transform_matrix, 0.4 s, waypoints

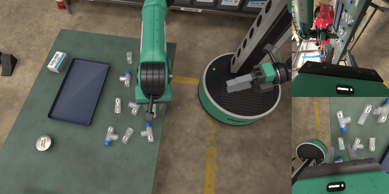R 575 -576 87, 1 0 -100, 23 -97 0, 42. L 484 -328 150, 30 -89 -35, -11 33 -94, 41. Camera 831 -527 732, -40 -12 -91, -19 98 -4
right matrix: 0.973 0.230 0.007 0.575 0.230 -0.973 0.003 -0.576 0.007 -0.002 -1.000 0.087; gripper: 0.042
left matrix: -0.949 -0.106 0.296 0.484 -0.314 0.332 -0.889 -0.328 -0.004 -0.937 -0.348 0.150; gripper: 0.041

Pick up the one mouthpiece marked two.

right matrix: 0.978 0.207 0.012 0.579 0.207 -0.978 0.003 -0.576 0.013 -0.001 -1.000 0.021
left matrix: -0.949 -0.106 0.296 0.483 -0.315 0.332 -0.889 -0.328 -0.004 -0.937 -0.348 0.151
